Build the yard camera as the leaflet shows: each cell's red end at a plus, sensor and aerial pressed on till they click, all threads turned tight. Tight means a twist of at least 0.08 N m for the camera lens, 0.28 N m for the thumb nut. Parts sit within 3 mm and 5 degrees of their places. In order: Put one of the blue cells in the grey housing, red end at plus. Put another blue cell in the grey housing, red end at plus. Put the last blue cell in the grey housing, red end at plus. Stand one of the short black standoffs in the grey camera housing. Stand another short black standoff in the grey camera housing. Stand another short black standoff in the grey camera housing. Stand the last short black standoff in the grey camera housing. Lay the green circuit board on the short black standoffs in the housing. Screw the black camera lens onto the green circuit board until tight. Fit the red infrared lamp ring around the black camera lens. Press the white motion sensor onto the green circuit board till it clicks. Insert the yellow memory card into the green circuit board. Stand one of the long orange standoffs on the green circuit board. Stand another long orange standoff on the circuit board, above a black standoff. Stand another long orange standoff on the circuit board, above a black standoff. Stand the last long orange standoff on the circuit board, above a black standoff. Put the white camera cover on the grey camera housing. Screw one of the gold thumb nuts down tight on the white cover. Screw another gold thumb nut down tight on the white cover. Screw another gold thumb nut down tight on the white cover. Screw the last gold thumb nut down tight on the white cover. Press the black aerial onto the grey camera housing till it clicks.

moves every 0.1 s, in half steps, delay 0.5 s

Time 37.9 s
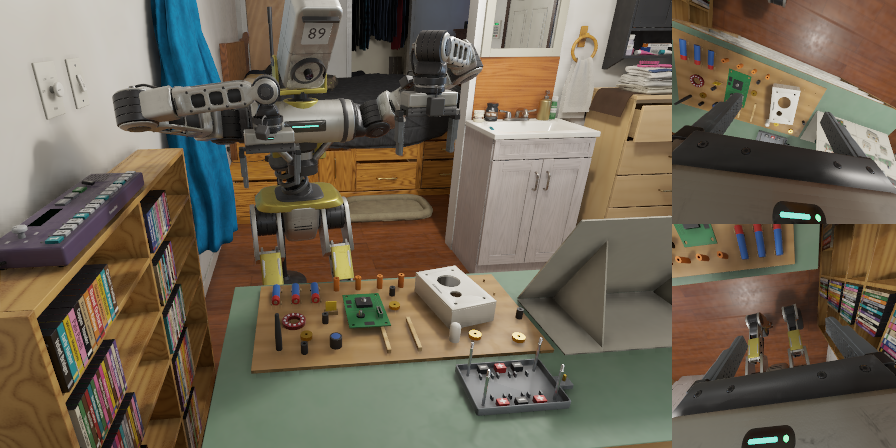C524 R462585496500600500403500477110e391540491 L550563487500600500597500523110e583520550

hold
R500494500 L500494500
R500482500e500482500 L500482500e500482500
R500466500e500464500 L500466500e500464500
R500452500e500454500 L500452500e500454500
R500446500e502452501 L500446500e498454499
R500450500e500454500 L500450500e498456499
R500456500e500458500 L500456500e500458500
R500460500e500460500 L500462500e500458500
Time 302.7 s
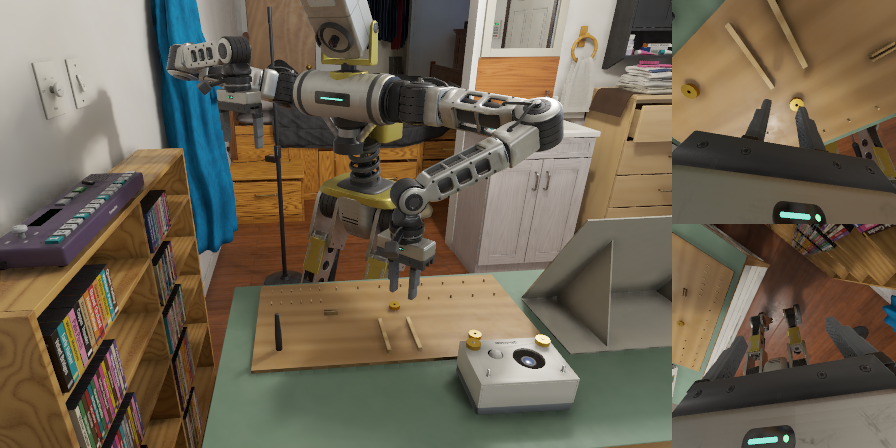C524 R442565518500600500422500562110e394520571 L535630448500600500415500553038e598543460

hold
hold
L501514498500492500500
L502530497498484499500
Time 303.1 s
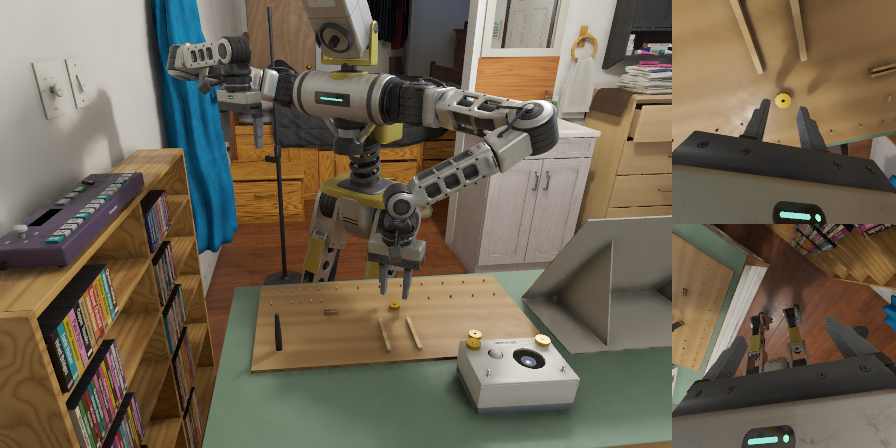C524 R442565518500600500422500562110e394520571 L533633452500600500408500539038e596544458

L501534498
L501530498
L500520500
hold
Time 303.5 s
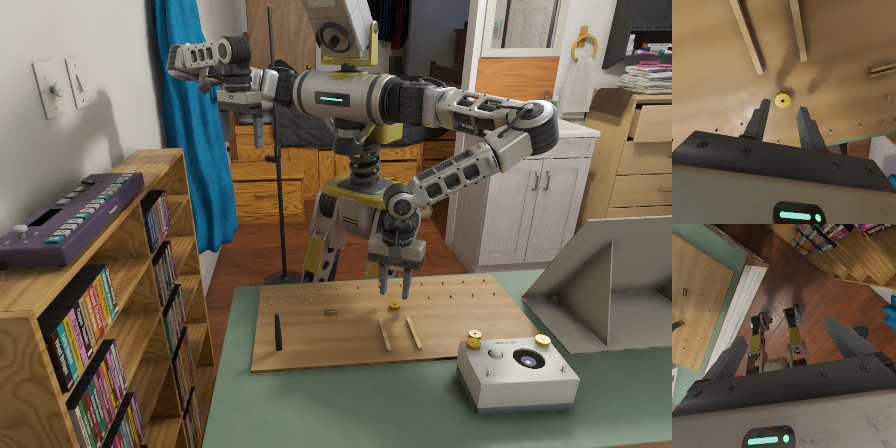C524 R442565518500600500422500562110e394520571 L533634451500600500407500537038e595544458

L500502500
L500500500500500500478
hold
hold
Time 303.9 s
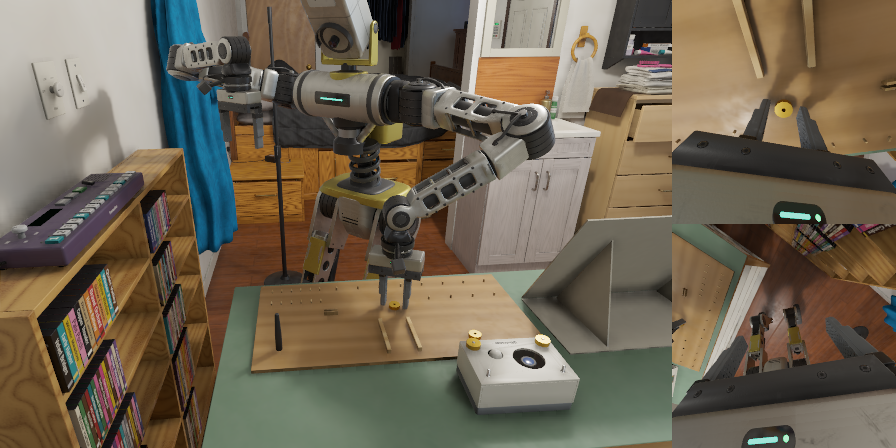C524 R442565518500600500422500562110e394520571 L533641451501600500405501532038e593545456

hold
hold
L500500500500500500493
hold
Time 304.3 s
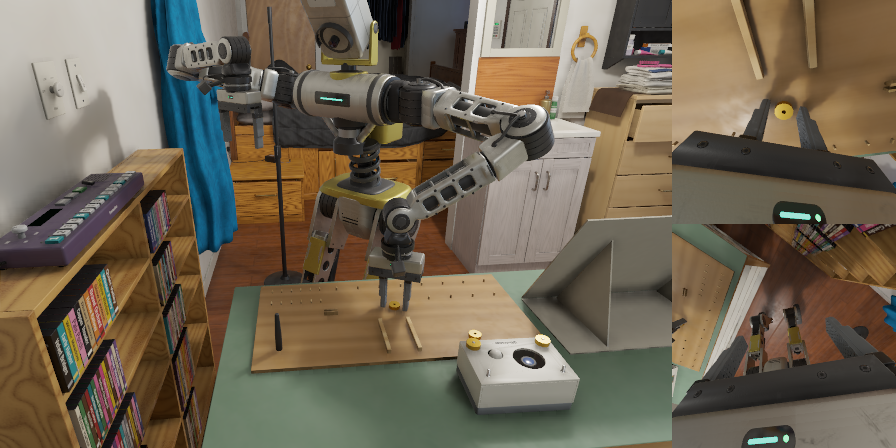C524 R442565518500600500422500562110e394520571 L533641451501600500405501532022e593545456

hold
L500484500
L500466496500496500500
L509448475499478502500
L521438452500456500500
L531448430500436500500
L536464414500424500500
L539474406500418500500
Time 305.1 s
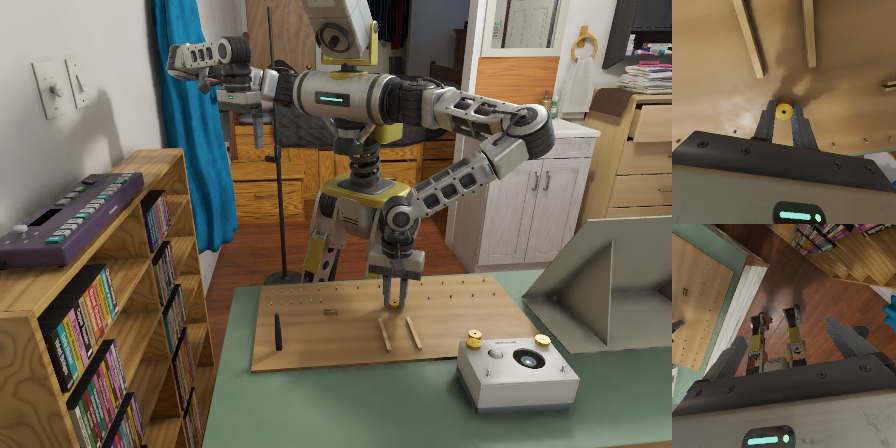C524 R442565518500600500422500562110e394520571 L533637451500600500405500531022e594545457

L539478406500416500500
L541480407500416500500
L541480407500418500500e485492486
L539478406498418499500e480492480
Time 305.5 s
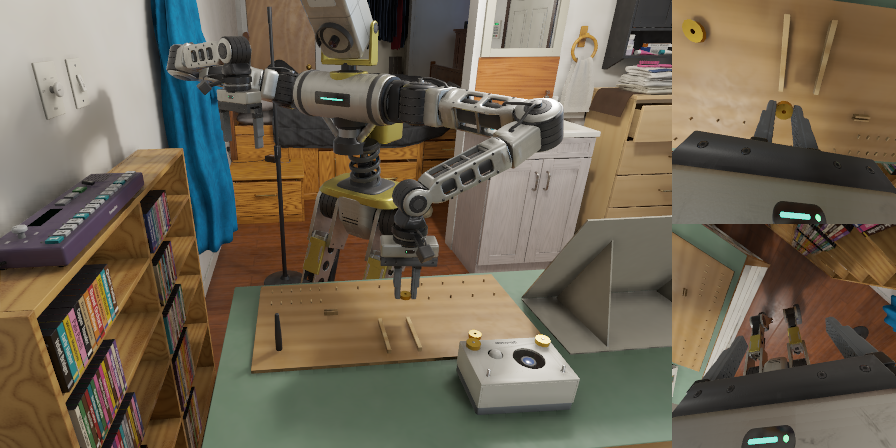C524 R442565518500600500422500562110e394520571 L539627437500600500401500488022e600543462

L539478406498418499500e473494475
L541478407498416499500e467496474
L540478409500418500500e461496472
L537484412500422500500e451498469
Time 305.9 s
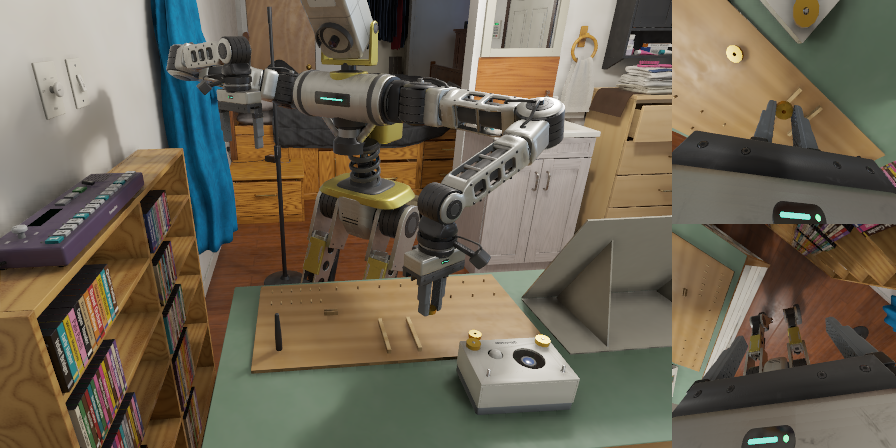C524 R442565518500600500422500562110e394520571 L547623419500600501422500438022e600542462

L535490420499430497500
L525502442499450497500
L514512466498470499500
L507512485498486499500
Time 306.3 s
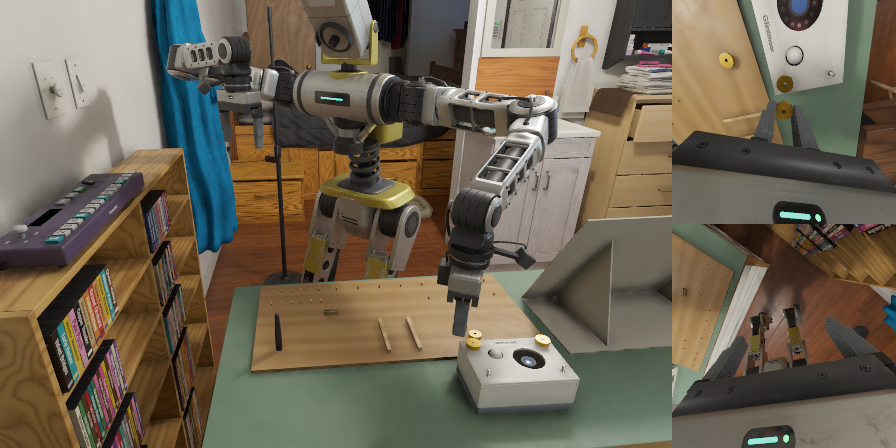C524 R442565518500600500422500562110e394520571 L557617397499600501480500402022e592540456

hold
L500500500
hold
hold
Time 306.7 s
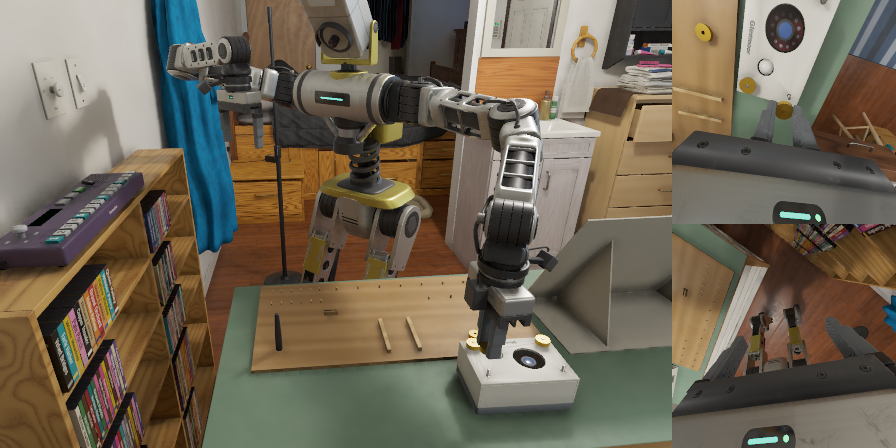C524 R442565518500600500422500562110e394520571 L562617384500600501519501402022e582542450

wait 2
L501510498
L501518498
L500524500499502502500
L502524501
L502524501500500500500
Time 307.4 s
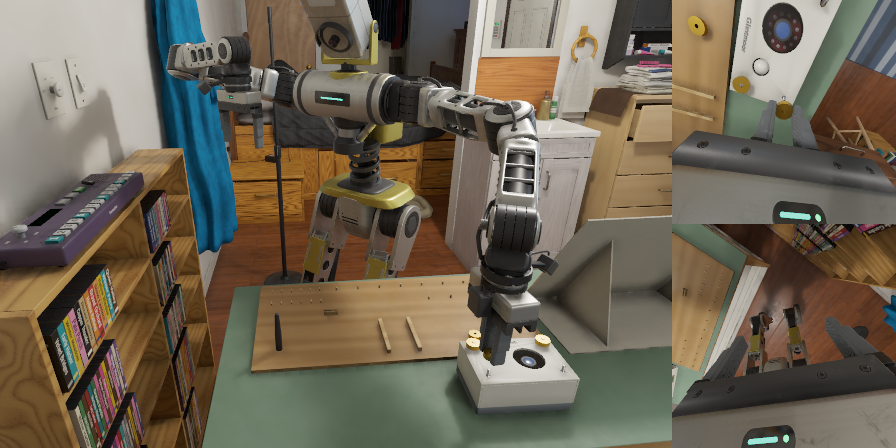C524 R442565518500600500422500562110e394520571 L562618384500600500521500402022e582542450

L500524500
L500518500
hold
hold
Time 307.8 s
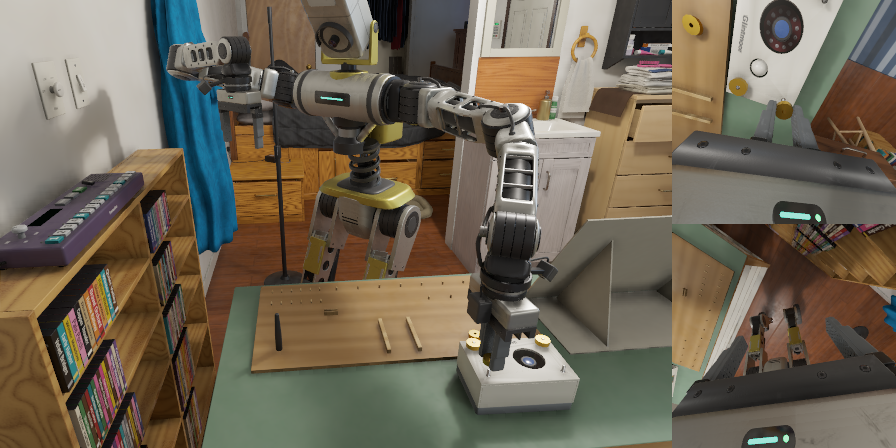C524 R442565518500600500422500562110e394520571 L562622384500600500520500402022e581544450

L500502500500546500500
L500502500500592500500
L500502500500612500500
L500502500500614500500
